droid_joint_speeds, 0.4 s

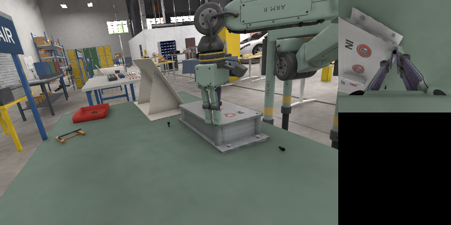R joints -52 113 80 109 66 91 -156, 668 -55 953, 0 0 -100, 99 11 0, 9. Torso joints 615. Base. Camera 1070 247 1139, -60 -74 -30, -75 65 -12

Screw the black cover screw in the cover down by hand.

[0.02, -0.22, -0.15, 0.03, 0.14, 0.20, 1.42, 1.00, -0.001, 0.000, 0.000, 0.000]
